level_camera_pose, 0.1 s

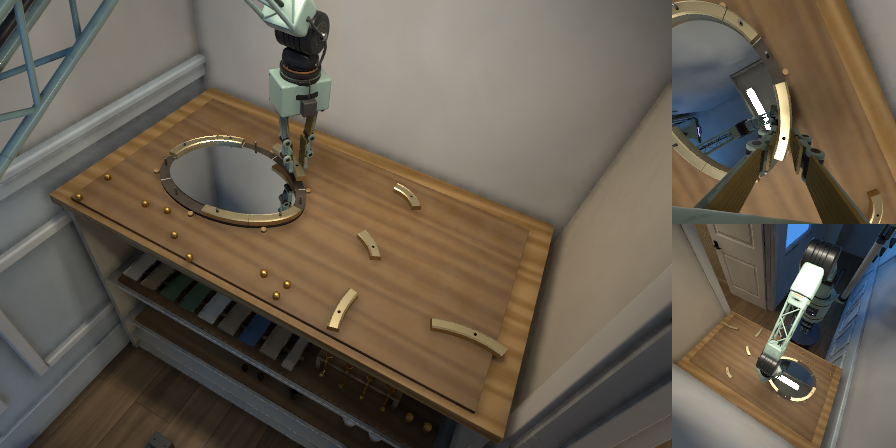R -25 734 895, 0 100 0, 89 0 45, 26. Base. Camera 817, 8 73 68, 99 -10 0
R494684474500600500589500545026 B500500500

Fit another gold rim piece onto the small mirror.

R494684474500600500589500545016
